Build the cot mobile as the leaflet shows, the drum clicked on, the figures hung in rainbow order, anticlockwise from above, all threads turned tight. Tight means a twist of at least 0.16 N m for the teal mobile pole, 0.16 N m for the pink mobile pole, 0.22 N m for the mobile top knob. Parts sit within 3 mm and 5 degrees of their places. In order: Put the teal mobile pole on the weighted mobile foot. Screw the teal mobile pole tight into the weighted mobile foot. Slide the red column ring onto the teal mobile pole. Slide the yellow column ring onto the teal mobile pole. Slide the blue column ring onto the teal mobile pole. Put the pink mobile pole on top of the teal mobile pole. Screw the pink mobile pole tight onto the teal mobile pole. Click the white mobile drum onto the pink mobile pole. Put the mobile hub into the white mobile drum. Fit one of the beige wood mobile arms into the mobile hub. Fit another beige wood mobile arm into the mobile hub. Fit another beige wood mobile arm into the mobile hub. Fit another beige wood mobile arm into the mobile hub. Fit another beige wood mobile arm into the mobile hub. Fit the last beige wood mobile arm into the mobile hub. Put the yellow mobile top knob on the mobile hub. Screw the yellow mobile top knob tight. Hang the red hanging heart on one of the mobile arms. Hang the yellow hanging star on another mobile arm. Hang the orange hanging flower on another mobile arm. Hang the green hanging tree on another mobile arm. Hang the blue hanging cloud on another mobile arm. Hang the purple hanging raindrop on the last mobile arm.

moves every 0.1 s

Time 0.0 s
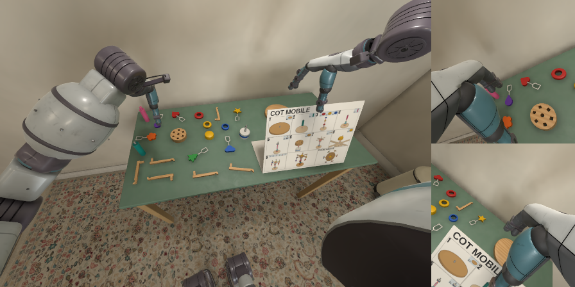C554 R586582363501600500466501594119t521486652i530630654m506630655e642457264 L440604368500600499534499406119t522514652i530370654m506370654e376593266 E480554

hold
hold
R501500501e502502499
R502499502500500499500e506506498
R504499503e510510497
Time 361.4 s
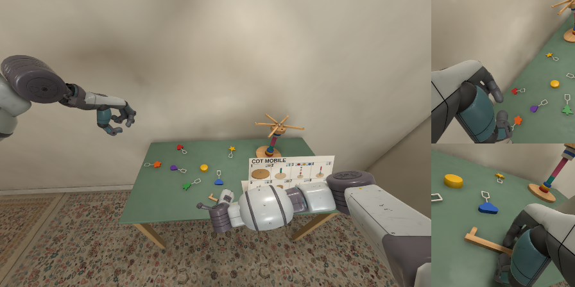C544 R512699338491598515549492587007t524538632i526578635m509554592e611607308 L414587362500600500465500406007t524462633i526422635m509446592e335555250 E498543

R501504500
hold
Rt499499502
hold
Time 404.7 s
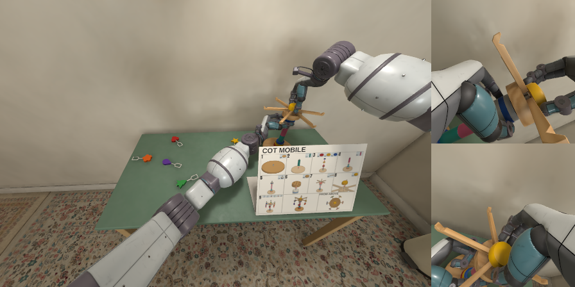C544 R599588410502600499516501599060t521518653i534598655m509598655e652554287 L597609409599486505505500400030t521476653i521407655m509444578e471624295 E498543

R501500500501454502500t500499500
R502499500500456502500
R501500501500458501500
R500499501500458501500t500501500e491503512
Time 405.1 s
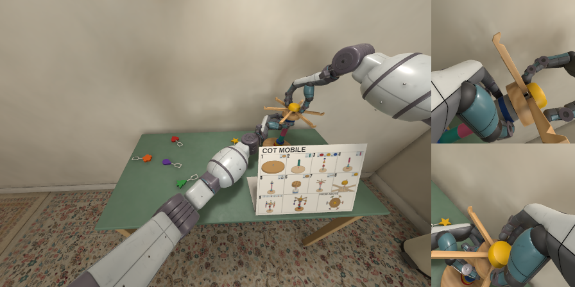C544 R600588410501600500456501590062t521517653i534599655m509599655e653554285 L597609409599486505505500400030t521476653i521407655m509444578e471624295 E498543

R500500500500457501500
R500500500500455501500t500503500i500497500m500497500
R499500500500452501500t500505500i500495500m500495500
R499500501500450500500t500505500i500495500m500495500e463496542
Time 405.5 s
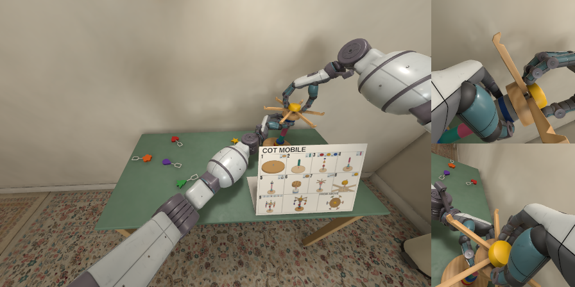C544 R600588410501600500412500548057t522519653i534596655m509596655e646556294 L597609409599486505505500400030t521476653i521407655m509444578e470624295 E498543

R499500501499447500500t500504500i500495500m500495500
R498500500499445500500t500504500
R497500500499460500500t500502500i500499500
R499500499499481499500t500505499i500498499m500498499
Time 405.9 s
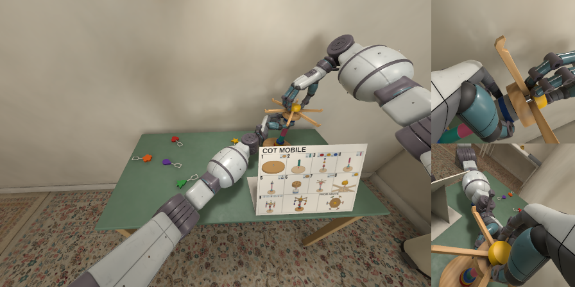C544 R600588410499600501402499482049t522523653i534592655m509592655e628552311 L597609409599486505505500400030t521476653i521407655m509444578e471624294 E498543

Rt500509498i500496499m500497498
hold
R500499500t501509499i499494500m500494499
hold
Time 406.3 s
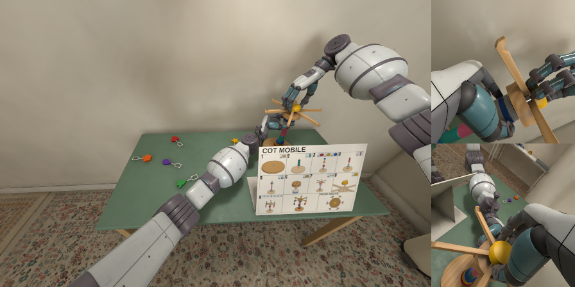C544 R600588410500600500402500478047t521525653i534592654m509592654e626552313 L597609409599486505505500400030t521476653i522407655m509444578e471624295 E498543

hold
R501500500500522500500m500496499e525505480
R501500500500544500500t501507499i500497499m500497499
R503499498500555500500t501506499m500499500
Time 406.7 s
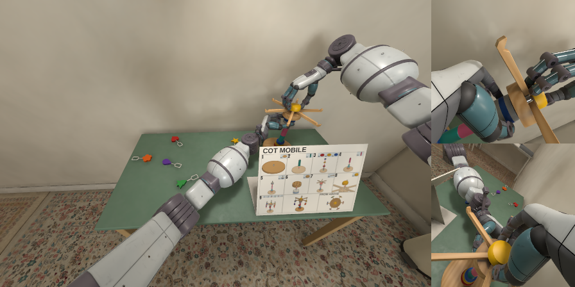C544 R600588410501600499400501506045t521524653i533591655m509589654e635553306 L597609409599486505505500400030t521476653i522407655m509444578e471624295 E498543

R501499498501553501500t501504500i500498500m500500501
R499499499501550501500t502503500m500499500e539501457
R499499499501546501500
R500499499501543501500t502503500
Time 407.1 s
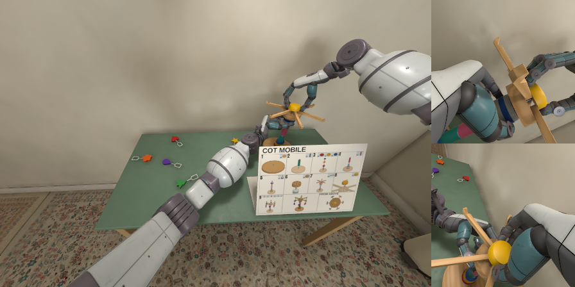C544 R600588410501600498428502569046t521524653i534591655m509590654e650555290 L597609409599486505505500400030t521476653i522407655m509444578e471624295 E498543

R500499499502542501500t502502500i499499500
R499499500502542500500t502501500m499500500
R498500500501542500500m500501500e502509495
R499500500501543500500t501500500i500500499
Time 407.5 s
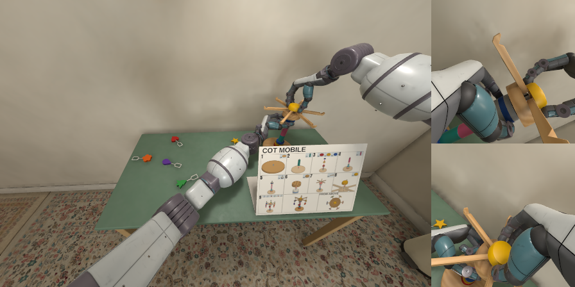C544 R600588410500600499478501597047t522523653i533591655m509590654e654555284 L597609409599486505505500400030t521476653i521407655m509444578e471624295 E498543

R499500500500545500500
R500500500500548499500t500502500
R499500501500552499500t500506499i500498500m500498499
R499500501500556499500t500506499
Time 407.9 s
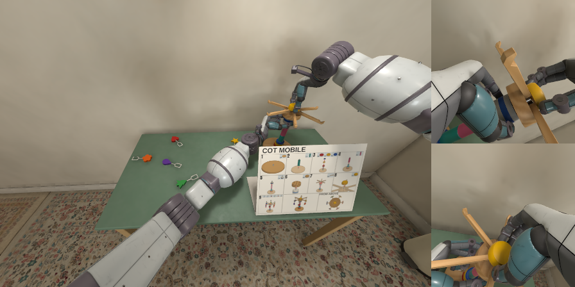C544 R600588410499600499542501591048t521523653i534591654m509591654e649557290 L597609409599486505505500400030t521476653i521407655m509444578e471624295 E498543

R499500501500559499500t501502500i500499500m500499500e463503541
R499500501500553498500t501499500i500501500m500501501
R499500501500514498500i500502500m500502501
R499500501500471498500t502499500i500503500m500503500e518496482
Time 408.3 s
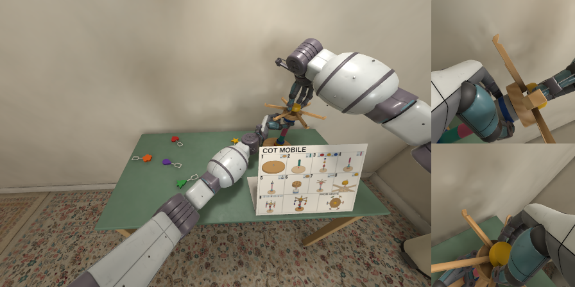C544 R599588410499600501586501552050t521521653i534591654m509591655e639559301 L597609409599486505505500400030t521476653i522407655m509444578e471624294 E498543

R503499498500446499500t501499500
R503499497500442499500t500497500i500504500m500504500
R501500499501445500500t499495500i500505500m500506500e529492466
R499500501501449501500t500496500
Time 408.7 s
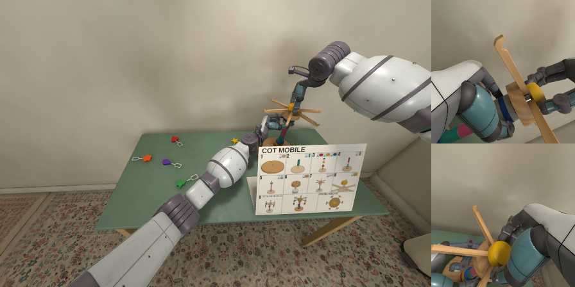C544 R600588410501600499528501596057t522519653i534596654m509595654e650557289 L596609410599486505505500400030t521476653i521407655m509444578e470624295 E498543

R500499500501453502500t500498500m500504500
R500500500501456502500e506500492
R501499500501457501500i500501500
R500499500500457501500t500501500
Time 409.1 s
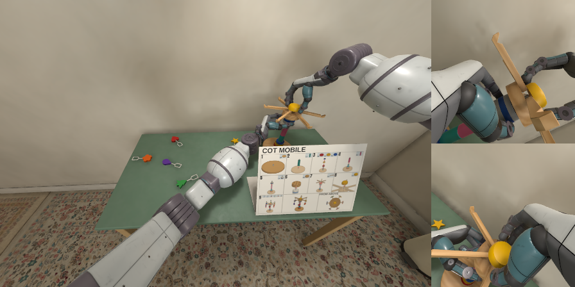C544 R600588410501600500466501594062t522517653i534598654m509599654e653556284 L597609409599486505505500400030t521476653i521407655m509444578e471624295 E498543

R500500500500457501500
R500500501500457501500
R500500501500455501500t500504500i500496500m500496500e476502530
R499500500500452501500t500505500i500495500m500495500
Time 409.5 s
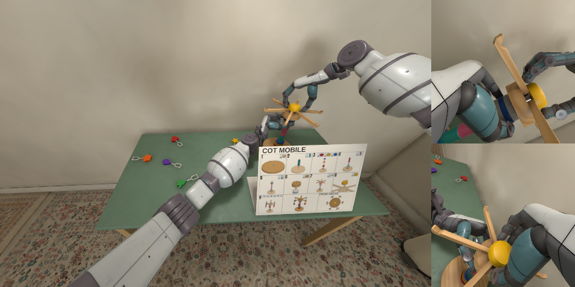C544 R600588410501600500419500558060t522518653i534598654m509598654e647558292 L597609409599486505505500400030t521476653i521407655m509444578e471624295 E498543

R499500500500449500500t500505500
R498501500499445500500t500504500i500496500m500495500
R498500501499448499500t499500500i500500501m500500501e447481549
R498500500499466499500t500503500i500498500m500499500
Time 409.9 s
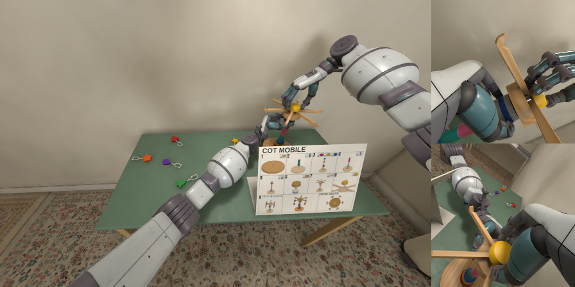C544 R600588410499600501401500490050t523523653i534593655m509593654e630554309 L597609409599486505505500400030t521476653i521407655m509444578e471624295 E498543

Rt499507499i500497499m500498499
R501500499t500511499i499494499m500494499
Rm500495499
Rt501509498i499494499m500495499
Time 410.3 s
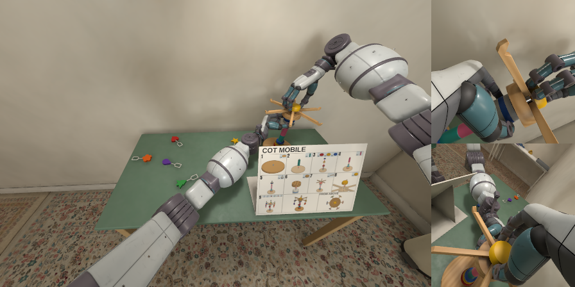C544 R600588410500600500402500478046t521525653i534592654m509591654e626552313 L596609409599486505505500400030t521476653i521407655m509444578e470624295 E498543

R499500500t501510498m500495499
Rt501508499i500495500
Rt501507499i500496500m500497499
R500500500500505500500m500497500
